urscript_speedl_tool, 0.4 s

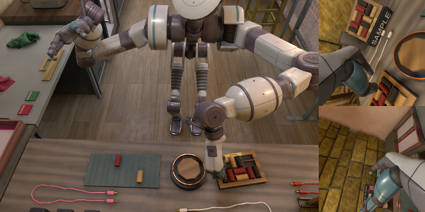R -370 526 723, 28 -15 -95, -89 32 -32, 119, tips 21 -14 152, 30 130 154, 6 130 155. L 205 861 362, 48 88 2, 22 -14 97, 13, tips 21 -34 153, 23 -82 155, 9 -54 92. Base. Camera 981, -3 78 62, 100 4 0

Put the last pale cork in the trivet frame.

speedl(in_tool([0.000, 0.000, 0.000, 0.00, 0.00, 0.00]), a=5) # right
rq_move(0) # right
set_thumb([0.000, 0.000, 0.000]) # right
set_index([0.000, 0.000, 0.000]) # right
set_middle([0.000, 0.000, 0.000]) # right
speedl(in_tool([0.147, -0.033, -0.093, 0.38, -0.04, 0.61]), a=5) # left
rq_move(227) # left
set_thumb([0.000, 0.000, 0.000]) # left
set_index([0.000, 0.000, 0.000]) # left
set_middle([0.000, 0.000, 0.000]) # left
set_base([0.000, 0.000, 0.000])
